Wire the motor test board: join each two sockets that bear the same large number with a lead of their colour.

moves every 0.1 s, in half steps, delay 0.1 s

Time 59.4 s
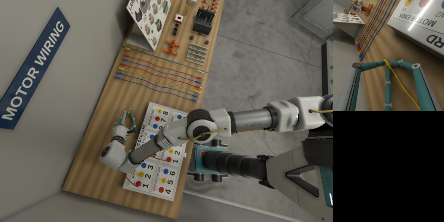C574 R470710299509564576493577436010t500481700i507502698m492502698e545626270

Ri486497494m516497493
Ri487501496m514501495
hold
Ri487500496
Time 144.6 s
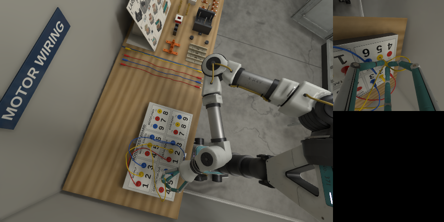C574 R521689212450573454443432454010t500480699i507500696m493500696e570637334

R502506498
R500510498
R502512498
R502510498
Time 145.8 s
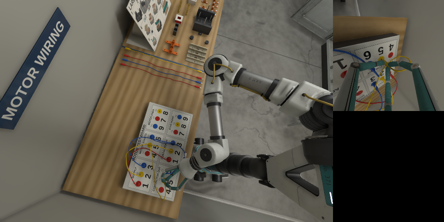C574 R521692212450574454443432453011t500480699i507503697m493503696e571638335

R507540504519494488500
R509542504e489490493
R511544507
R509540506505500495500
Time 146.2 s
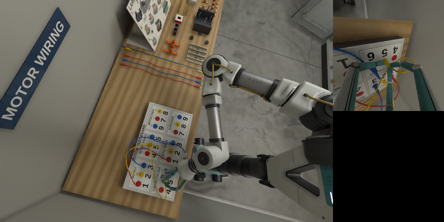C574 R522695213454578458443437447017t500480699i507509697m493510696e568636333

R503536503m512490495
R497518497
R492498492
R488490489
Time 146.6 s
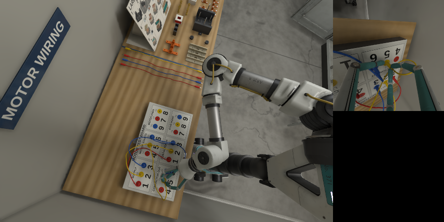C574 R523696213454579458442438447017t500480699i506510696m492511696e568635332

R490488490
R495490493
hold
hold
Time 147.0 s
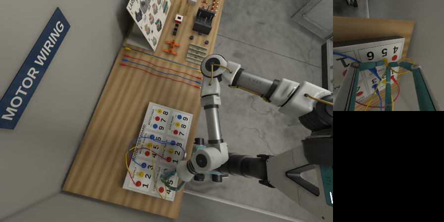C574 R521694212456580459441440446011t500480699i506501696m492503696e566634331

hold
Rt500502500i505506503m494506503
Ri503504503m497504503
R502496498t500507498i495500500m504500500
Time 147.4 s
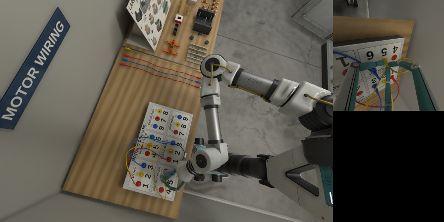C574 R521694212456580459441440446015t500481699i509504698m489506698e566634331

R504494501t500513496i485492494m514492495
R511484507t500502501i506504501m496502501
R515472514i509506501m493505502
R519444525t500495503i510507502m492505502
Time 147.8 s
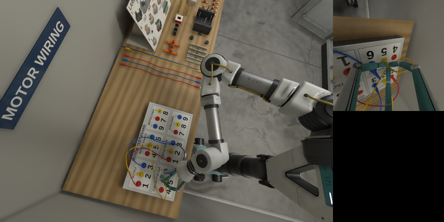C574 R522691214455580459441440446018t500485700i513507699m487508699e567633332

R515422536t500498501i504503501m497502501
R497398549503502497500i500500501e508418549
R484390562506504493500t500500499i498499500e508398549
R490408590513510487500e520394558
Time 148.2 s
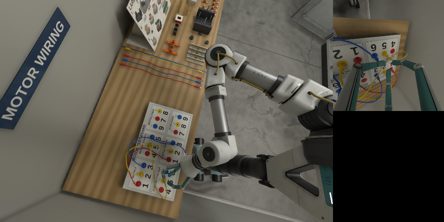C574 R522677221456581461440441446021t500483700i515509700m485509700e568621339

R507440614519514478500
R524470632525520469500
R530486634529524461500
R533496630530528456500
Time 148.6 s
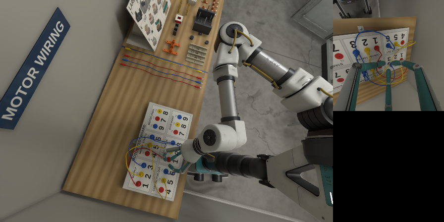C574 R525670244466591475426458447021t500483699i514508700m485508700e574607349

R533502626531530452500e523448524
R534506624530530449500e520456519
R535510627530530449500e524464522
R535514627526528448500
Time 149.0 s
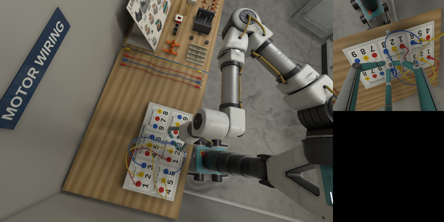C574 R532672267492600495410491457021t500483699i514508700m485508700e578599353

R535514629524528446500
R535518627520530445500
R535520629518530445500
R535524629516530444500
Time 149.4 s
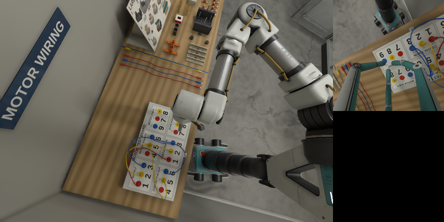C574 R540675291524597506407525474020t500483699i514508700m485508700e582598356

R538526631515528444500
R539532629513528443500e514514509
R541536630510528447500e509498506
R543542630507526450500e498480500
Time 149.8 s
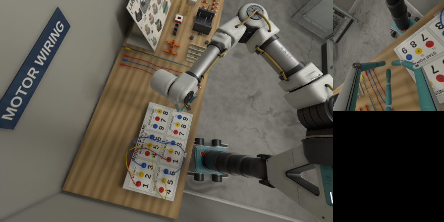C574 R549679314556583505418556492020t500483699i514508700m485508700e585600358

R546548633504524456500e498480500
R549558630502518464500e505504503
R553570620502514474500e511526507
R553582592502508484500
